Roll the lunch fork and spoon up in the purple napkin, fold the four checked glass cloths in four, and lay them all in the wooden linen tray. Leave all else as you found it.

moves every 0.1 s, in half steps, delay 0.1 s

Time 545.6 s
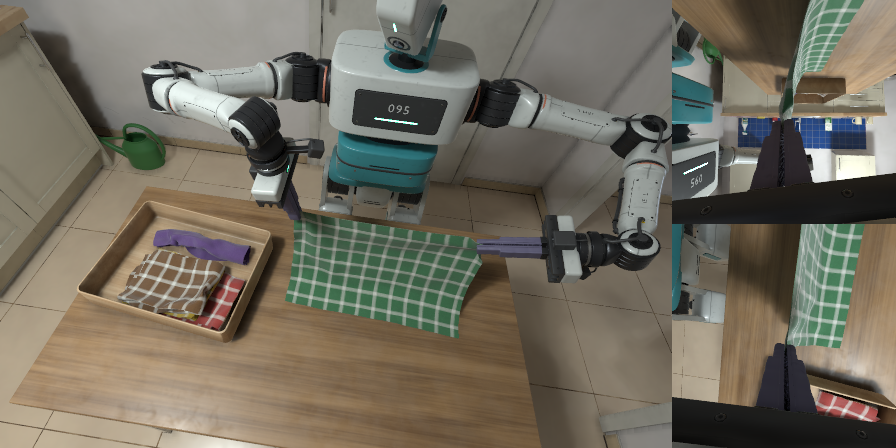C554 R489648366520597511483515403002e422601407 L587647349409534521483515403003e679611403

R506524532506500500500 L506524532503500492500
R505526530506500498500e492508512 L505524530503500492500
R503526529506500498500e492508512 L506526529503502492500
R503526529507500499500e495510507 L506528529502504490500
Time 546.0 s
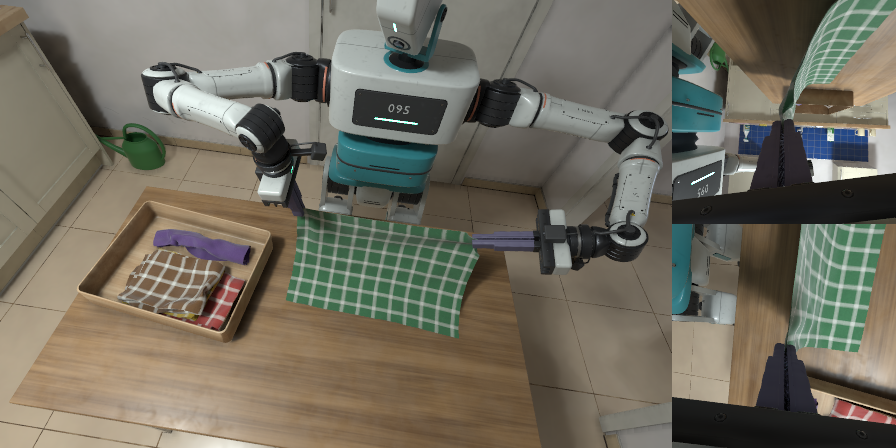C554 R490653373520597515484519403002e420603410 L588652356411539523484519403003e681613407

R505526527509500498500e495510507 L506528529502504490500
R505526527509500498500 L505528527502502490500
R503528529507500499500 L505528527502502490500
R505528527507500499500 L505528527502502490500
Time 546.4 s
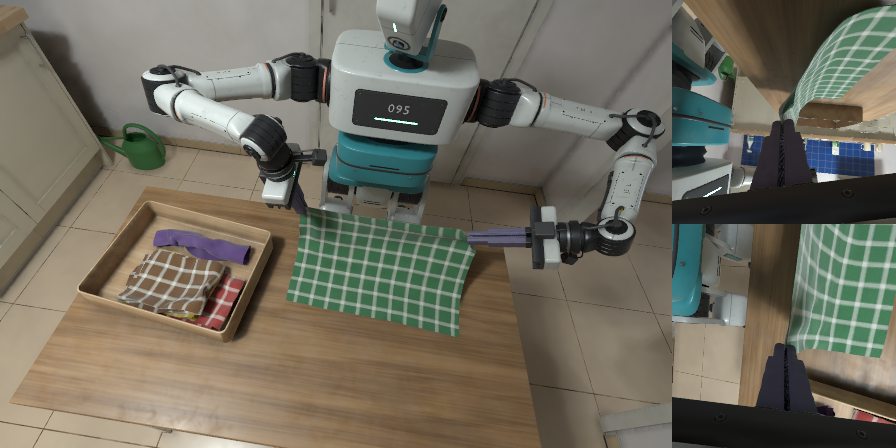C554 R491659379521595521484525404002e419605411 L589659363414545525483521404003e682614411

R505528527507500499500 L505528527502502490500
R504528526507500499500 L505528527502502490500
R504528526509500498500 L506528529502502490500
R505526527509500498500 L506528529502502490500
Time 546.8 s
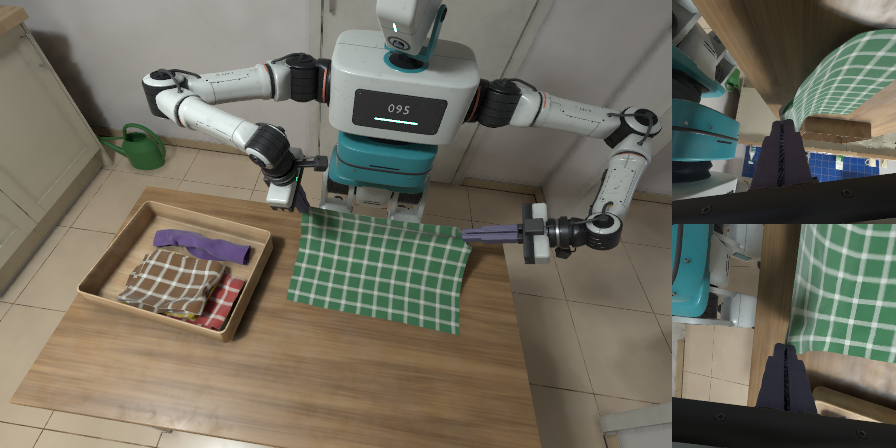C554 R492666385522594527484530406002e418608413 L590665369418551527484524404003e682615414

R505526527507500499500 L505528527502502490500
R504526526507500499500 L505526525503504492500
R501516517 L505516515
L502506506500500497500
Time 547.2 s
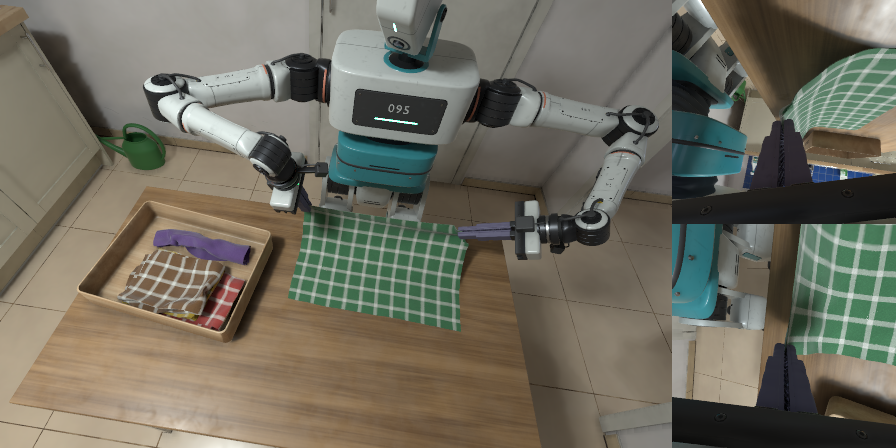C554 R493671390523592531484535408002e417611414 L591670374421554529483527405003e683616416

L501500502
hold
hold
hold
R499498483 L498498486500502497500
